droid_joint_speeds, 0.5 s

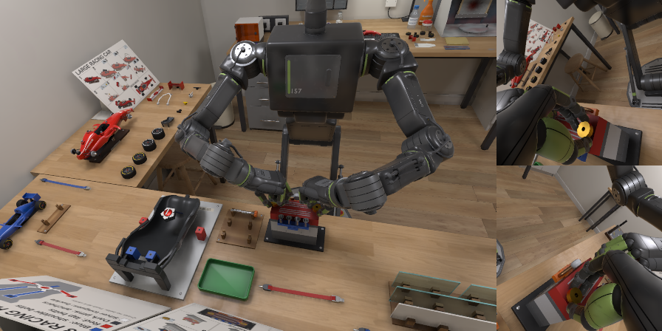R joints 58 29 -46 89 -83 90 118, 460 -69 149, 3 14 -99, -36 92 12, 17, tips 14 30 124, 23 63 125, 6 61 124, -10 42 56, -22 42 51. L joints 68 17 -56 69 105 -103 -89, 466 41 150, -3 -14 -99, 76 64 -11, 16, tips 15 -31 124, 25 -63 126, 6 -60 124, -10 -42 56, -22 -42 51. Torso joints 412. Base. Camera 950 29 751, -70 -23 -68, -22 97 -10

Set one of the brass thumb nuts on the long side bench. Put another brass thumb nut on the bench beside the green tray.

[0.13, -0.14, -0.08, -0.28, 0.13, 0.29, -0.46, 0.98, 0.002, 0.006, -0.002, 0.000, -0.002, 0.000, 0.000, -0.003, 0.001, 0.001, 0.003, -0.001, 0.000, 0.000, 0.000, -0.12, 0.17, 0.08, 0.33, -0.07, 0.31, 0.46, 0.99, 0.002, -0.006, -0.001, 0.000, 0.003, 0.000, 0.000, 0.004, -0.001, 0.000, 0.000, 0.000, 0.000, 0.000, 0.000, 0.000, 0.000, 0.000, 0.000]
